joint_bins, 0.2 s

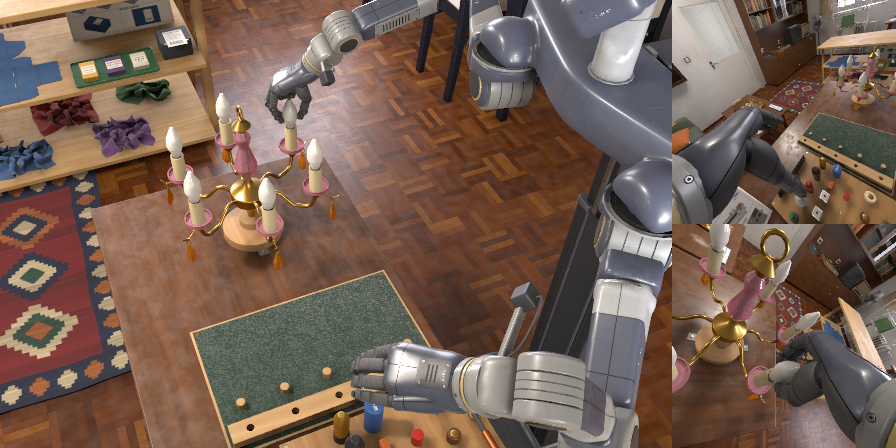R joints 99 103 -102 102 79 -42 31, 416 -505 238, -1 -4 -100, 94 -34 1, 26, tips 10 26 123, 24 66 125, 6 68 125, -10 40 61, -21 39 55. L joints 50 72 -19 78 85 -111 -6, 486 309 432, -7 -41 -91, -85 50 -16, 96, tips 15 12 123, 21 -106 124, 4 -106 125, -13 -107 122, -28 -104 102. Torso joints 640. Base. Camera 733 751 1217, -22 -66 -72, -95 32 0

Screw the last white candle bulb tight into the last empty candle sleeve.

124 126 131 135 100 109 179 28 129 130 127 128 128 128 128 127 128 128 128 127 128 129 127 128 128 128 128 128 128 128 255 128 128 128 128 128 128 128 128 128 128 128 128 128 128 128 128 128 128 128
